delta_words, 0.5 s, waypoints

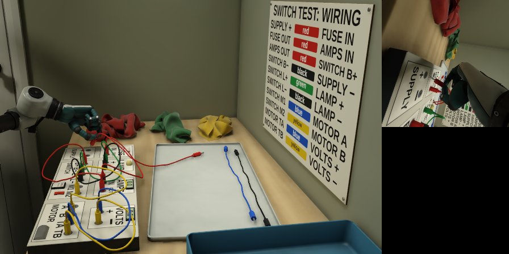R -286 420 1164, 73 58 -38, 46 0 89, 0, tips 17 38 106, 19 52 108, 7 45 63, -10 43 56, -22 42 51. Base. Camera 503, 0 31 95, 100 0 0

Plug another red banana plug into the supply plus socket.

R left 4 down 13 away 1 tipaway 0t502512494i503489493m500500500r500500500l501499500 B500500500
